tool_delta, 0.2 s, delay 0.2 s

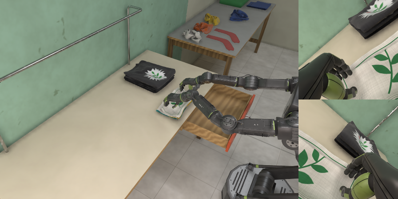R 296 1114 1469, -19 98 12, -83 -22 52, 28, tips 15 25 124, 21 68 126, 4 68 125, -13 69 122, -28 71 109. L 184 1112 1304, -19 97 13, 81 23 -54, 29, tips 15 -25 124, 21 -68 126, 4 -68 125, -12 -68 121, -28 -71 109. Base. Camera 1968, 2 63 77, 100 -3 0

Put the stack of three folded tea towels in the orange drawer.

R500493520502502493501t500500500i500500500m500500500r500500500l500500500 L502507520499502507501t500500500i500500500m500499500r500500500l500500500
